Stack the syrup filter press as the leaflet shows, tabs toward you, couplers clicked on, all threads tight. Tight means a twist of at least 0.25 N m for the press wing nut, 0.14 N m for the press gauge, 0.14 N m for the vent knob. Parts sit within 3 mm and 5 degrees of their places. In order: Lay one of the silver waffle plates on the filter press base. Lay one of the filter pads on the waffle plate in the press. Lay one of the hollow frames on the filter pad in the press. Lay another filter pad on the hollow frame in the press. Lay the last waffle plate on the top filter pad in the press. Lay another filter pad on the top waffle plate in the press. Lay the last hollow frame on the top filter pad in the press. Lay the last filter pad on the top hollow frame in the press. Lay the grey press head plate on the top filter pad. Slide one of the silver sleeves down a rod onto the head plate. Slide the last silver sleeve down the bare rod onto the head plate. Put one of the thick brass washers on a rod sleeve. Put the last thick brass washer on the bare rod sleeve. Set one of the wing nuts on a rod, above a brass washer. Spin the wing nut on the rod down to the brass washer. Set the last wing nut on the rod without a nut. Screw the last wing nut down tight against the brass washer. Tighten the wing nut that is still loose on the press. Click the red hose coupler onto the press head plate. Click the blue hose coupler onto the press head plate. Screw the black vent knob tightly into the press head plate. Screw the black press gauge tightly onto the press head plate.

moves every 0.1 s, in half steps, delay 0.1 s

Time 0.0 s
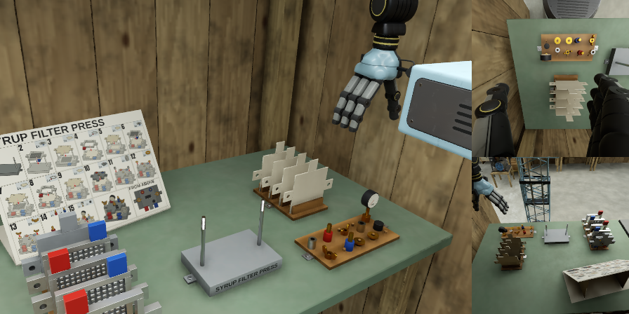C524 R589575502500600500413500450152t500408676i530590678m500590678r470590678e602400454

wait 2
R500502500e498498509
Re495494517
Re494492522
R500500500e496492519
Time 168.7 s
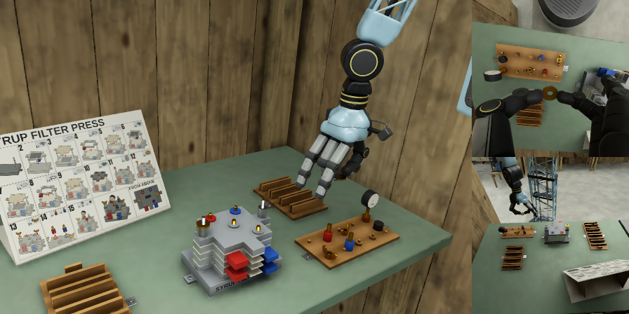C524 R562601464499600499416499446022t500476658i530600674m500521660r470600674e605424449

R414500486500592498500e399498473
R409500485500598500500e396498467
R406500486502602500500e395500461
R405500484502604500500
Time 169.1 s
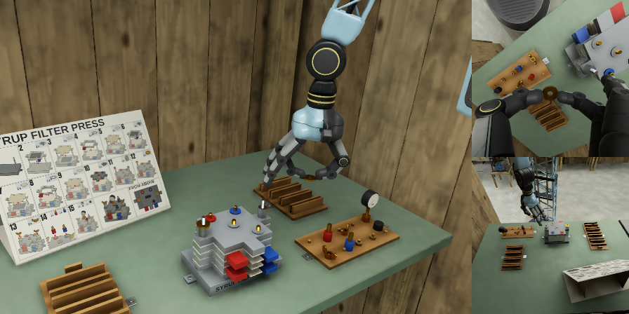C524 R543602461500600499401500514022t500476658i530600674m500521660r470600674e583424443

R405500484500602500500
R418510487500588500500
R439528489500566500500
R464540495500540500500
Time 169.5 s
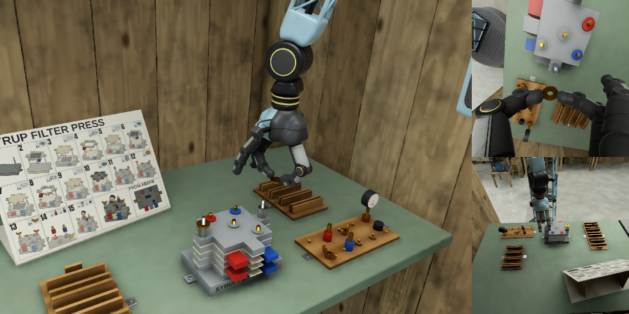C524 R524603458501600499434501575022t500476658i530600674m500521660r470600674e563425435

R485542497502518502500
R498530500
hold
hold
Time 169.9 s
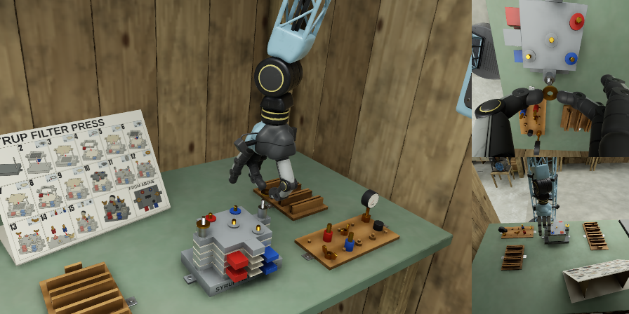C524 R521611457500600500444500583022t500476658i530600674m500521660r470600674e555433433

R502500500500500500500
hold
R495502495
R486506489502500500500
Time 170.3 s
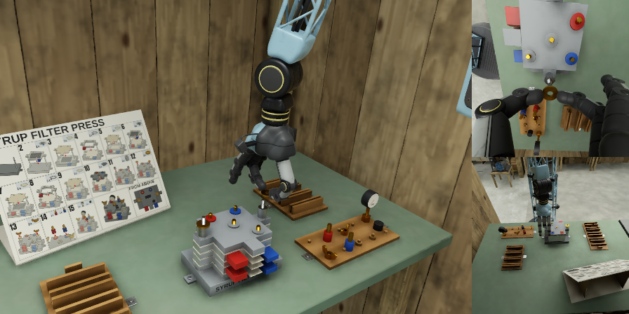C524 R521611457500600500444500583022t500476658i530600674m500521660r470600674e555433433

R485510487
R493512493
R500512500
R502516502
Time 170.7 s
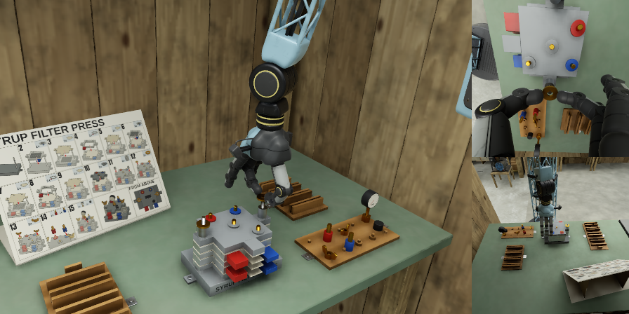C524 R519613455501600501444500583022t500476658i530600674m500521660r470600674e551434431

R500512500
R500506498
R500500500
hold
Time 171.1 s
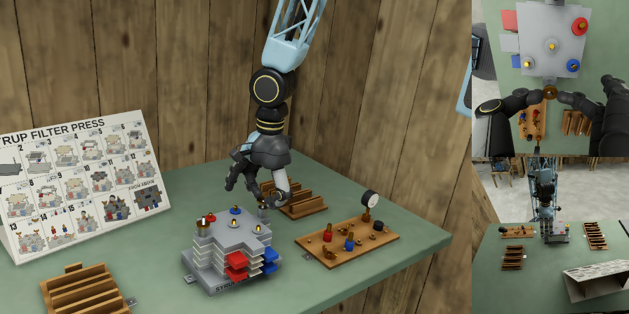C524 R519615455500600501444499583022t500476658i530600674m500521660r470600674e550436432

hold
R500504498505500495500
R500510498510500488500
R495514497511500486500t500503499m500495498
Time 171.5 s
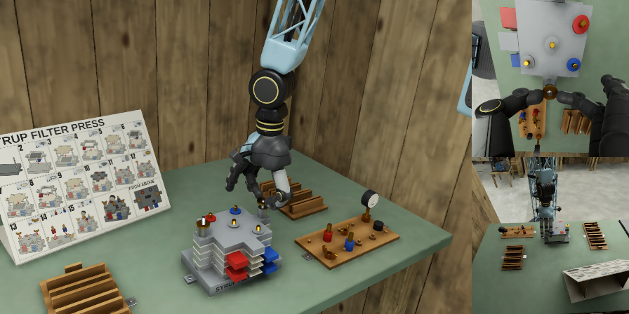C524 R519616455503600503444499583020t500476657i530600674m500520660r470600674e548436430

R496514499510500488500
R500512502
hold
R502500500502500498500
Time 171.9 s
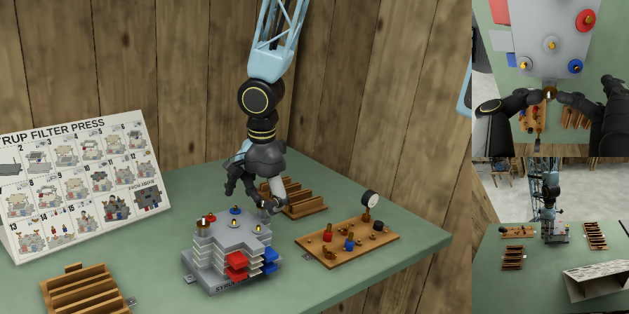C524 R519619455509599508444498583020t500476658i530600674m500520660r470600674e537439422

hold
hold
hold
hold
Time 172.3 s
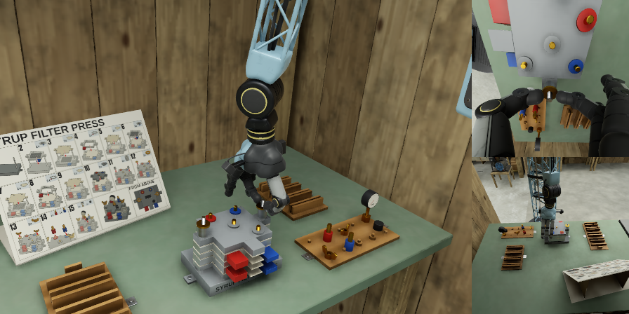C524 R519619455510599509444499583020t500476658i530600674m500520660r470600674e536440421

R500502500
Rt500501500m500499500
Rt500499500m500501500
hold
Rt500498500
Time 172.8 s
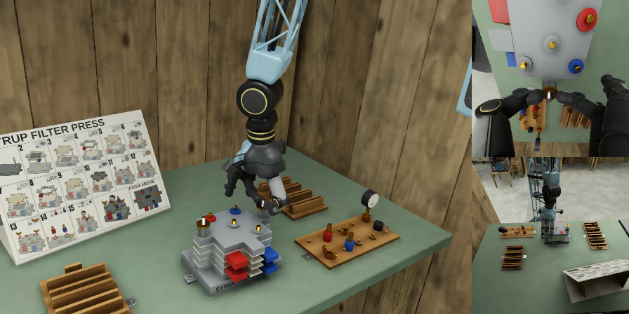C524 R519619455510599509444499583021t500476658i530600674m500520660r470600674e536440421

R500498500t500498500m500502500
R500484500i500512493m500503500r500512493
R502464500i500516490m500503500r500518489
R502438500i500517488r500519488
R502424500i500513490r500512491
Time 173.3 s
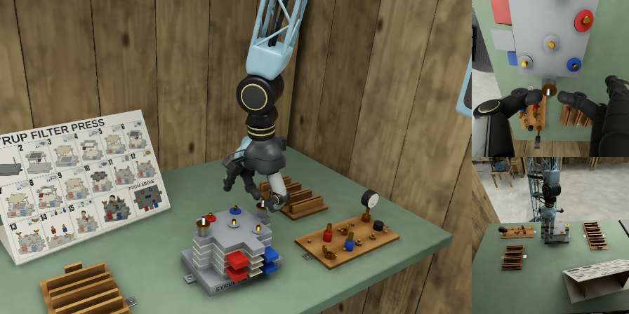C524 R519614455510599509444498583026t500474658i530613666m500523660r470613666e538433419

R500432500i500509493r500507494
R500454500r500503497
R500478500i500503498
R500492502
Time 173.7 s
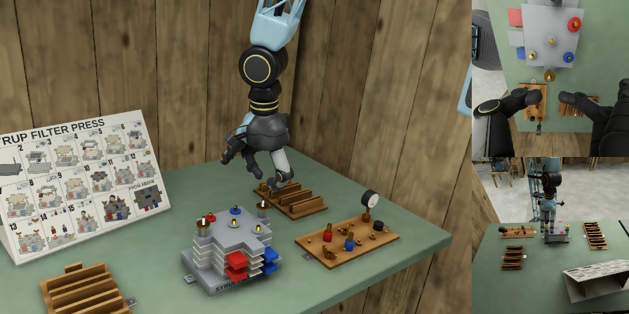C524 R519602455510599509444498583026t500474657i530624658m500524660r470619662e541425418

Rr500505496
hold
Rt500500501m500501501r500503497
Rt500492508m500508507
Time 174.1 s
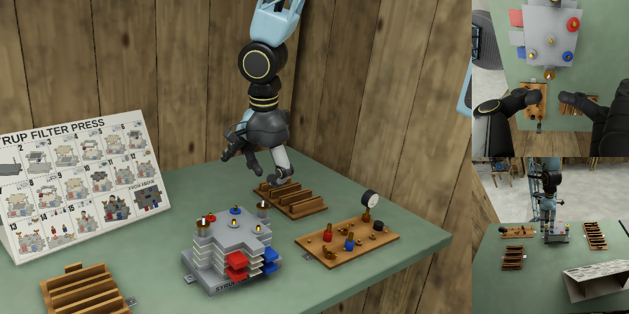C524 R519601455510599509444498583027t500474658i530624658m500524660r470623659e542424418

Rt500473519m500528518
Rt500450519m500551518r500501499
Rt500445510m500555509
Rt500462501r500501499
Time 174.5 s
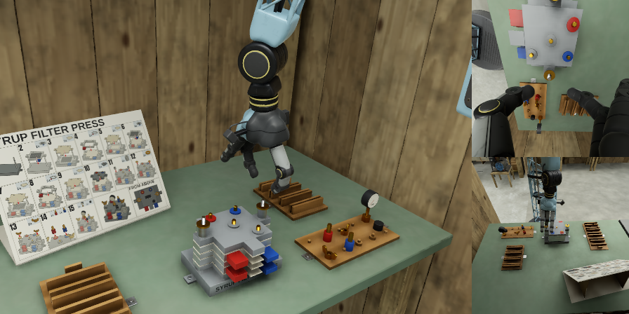C524 R519601455510599509444499583080t500449676i530624658m500553678r470624658e542424418

Rt500481497m500517497
Rt500490497
hold
R502500500500498500500t500501499m500499500
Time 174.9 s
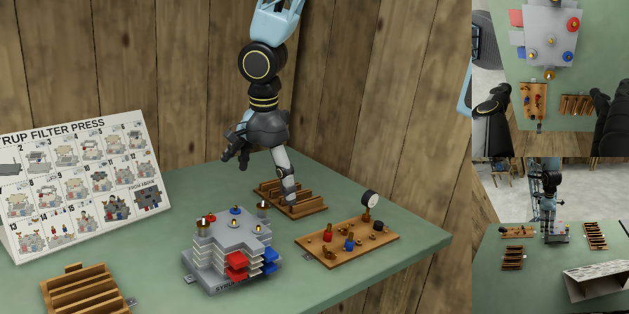C524 R519601455510599509444499583152t500411677i530624658m500589678r470624657e542424418

R512502500498488500500t500501500
R524502499496476501500t500503501i500499501m500493502r500496503
R543504502492456500500t500501500i500501499m500499500r500501500
R559508501490436500500t500505500m500497500r500501499
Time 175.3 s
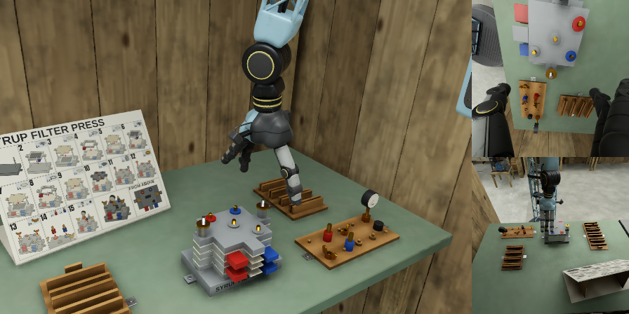C524 R521601455510599508437500578152t500411676i530623658m500587679r470623658e544424420

R578510501490418500500t500507499m500495499
R586512502488408502500t500509499m500491499e596498567
R590512501488404502500t500510499m500490499e607502571
R592512503488404502500t500508500m500490500
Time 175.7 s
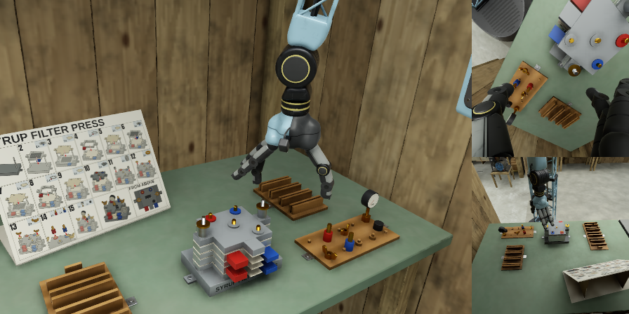C524 R536603455506600505405504530138t500418676i530623659m500580678r470624657e559423431

R588518501491408504500t500507500m500490500
R580530501493416505500t500506500m500490500
R561558500494436503500t500506500m500489500
R539584501496458503500t500507500m500489500
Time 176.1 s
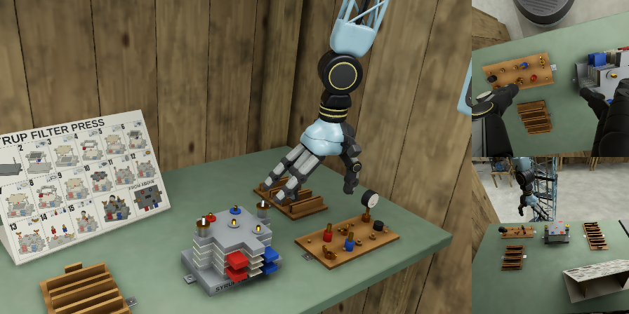C524 R554608455501600501407501462116t500427676i530623659m500567678r470624657e580426443

R518596499498480500500t500508500m500489500
R504588499t500508500m500489500
R500564500t500508500m500489500
R500542502t500509500m500489500
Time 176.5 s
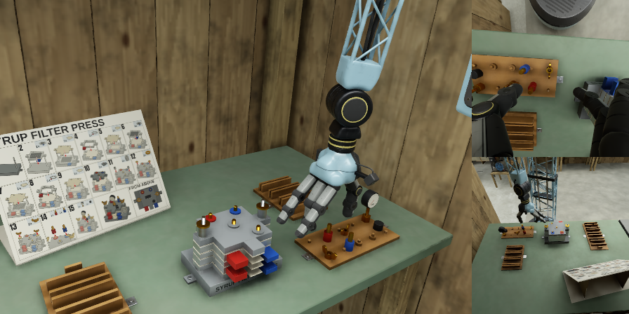C524 R559626455500600498417499444095t500435676i530623659m500554678r470624657e576442449

R500520502t500509500m500488500
Rt500509500m500488500
Rt500509500m500488500
Rt500509500m500488500
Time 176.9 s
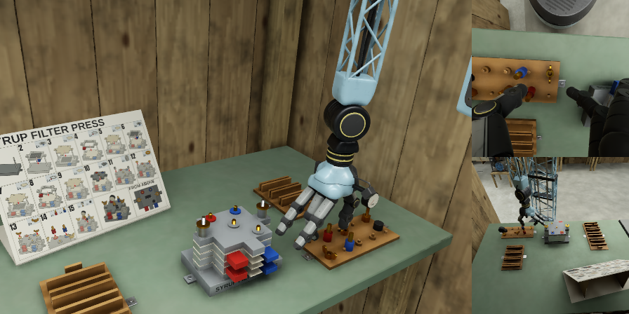C524 R560632455500600499416499445072t500445676i530623659m500540678r470624657e571447448

Rt500510500m500489500
Rt500511500m500489500
Rt500512500m500490500
Rt500512500m500495500
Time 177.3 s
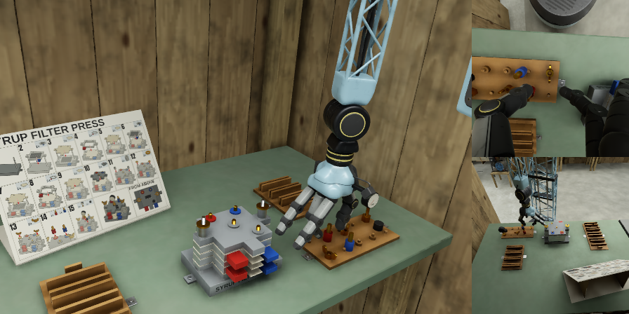C524 R560632455500600499416500445047t500456676i530623659m500526678r470624657e570447448

Rt500512500m500496500
Rt500512500
Rt500513500
Rt500503499m500496499r500499501
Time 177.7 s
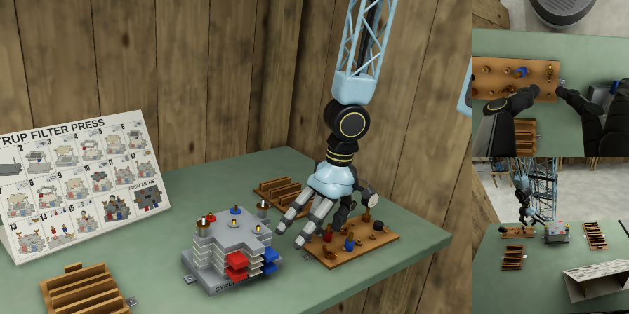C524 R560632455500600499416500445027t500469676i530623659m500519678r470624657e570447448

Rt500502500m500499500r500501500
R502506500t500503500
R502518500t500503499m500499499r500500501
R500534502t500506498i500499500m500493497r500495504
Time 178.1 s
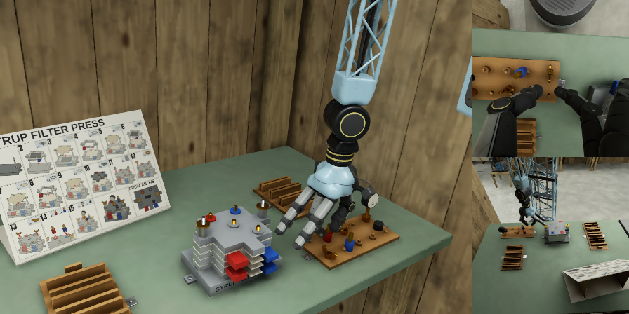C524 R560633455500600499416500445018t500476676i530623659m500518678r470625656e569449448

R500548502500502502500t500503500i500502498m500501500r500499501
R500550500i500504496r500502498
R500540500i500503497r500505496
R500524500t500502500i500504496m500498501
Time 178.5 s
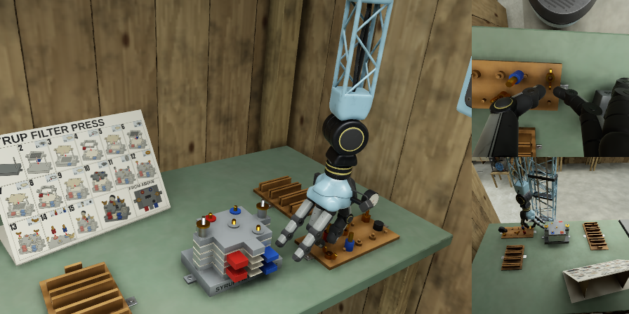C524 R560642456500600499416499446014t500479676i530621660m500516677r470622660e566456448

R502512500t500505500m500496500
Rt500505500m500495500
Rt500505500m500495500
Rt500505500m500496500
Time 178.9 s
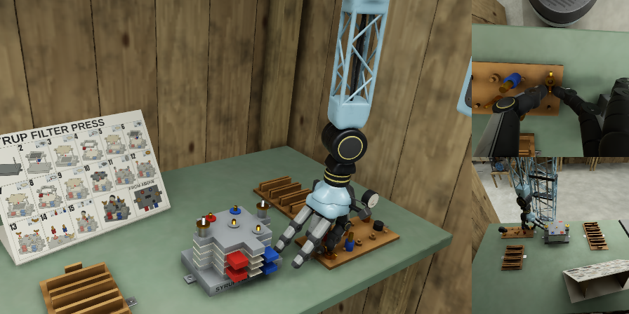C524 R560645455500600499416499446008t500483676i530620661m500514678r470625657e563460447

Rt500505500m500495500
Rt500501500m500499500
Rt500509496i500503497m500485493r500497502
R500500500t500518490i500499500m500471483r500494505
